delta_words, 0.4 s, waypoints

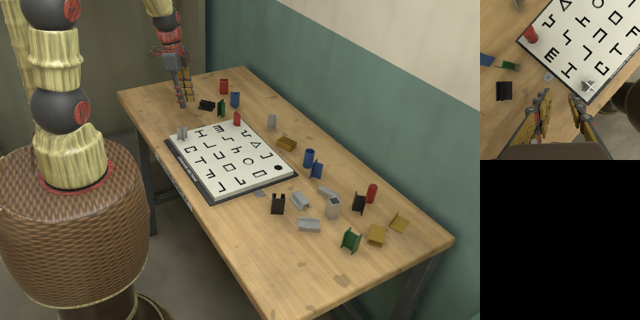R -155 746 1297, 18 98 -6, -29 0 -96, 34. Base. Camera 876, 3 61 79, 100 -4 0

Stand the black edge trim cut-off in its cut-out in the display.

R right 6 down 15 away 148 tipnear 6 cw 1 tipright 19
